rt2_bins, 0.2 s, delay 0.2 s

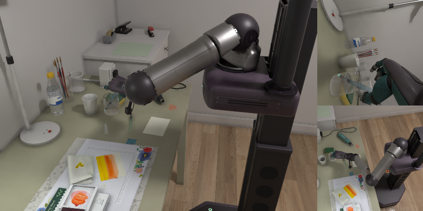R 572 -227 895, 36 -68 -63, 90 8 43, 45, tips 15 6 125, 15 88 125, 7 44 74, -10 40 66, -22 39 59. Camera 121 948 1561, 17 -84 -51, -98 -20 0

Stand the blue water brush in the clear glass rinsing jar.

0 113 145 148 128 128 128 135 128 128 128 128 128 128 128 128 128 128 128 128 128 128 128
